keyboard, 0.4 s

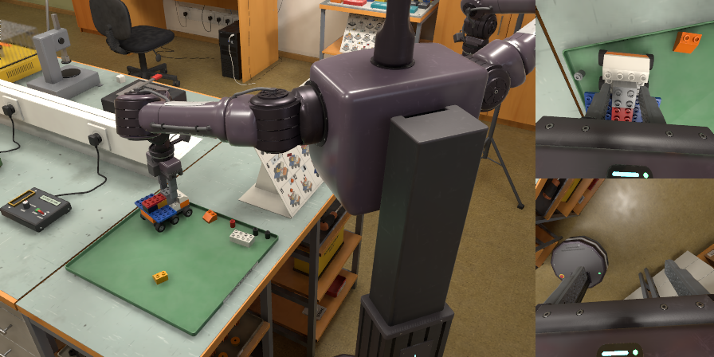R 561 668 1367, 0 100 0, 95 0 32, 110. L -314 877 1209, 0 100 1, 69 0 -72, 39. Base. Camera 970, -2 57 82, 100 3 0

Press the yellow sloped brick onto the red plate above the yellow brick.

L> r23 z5
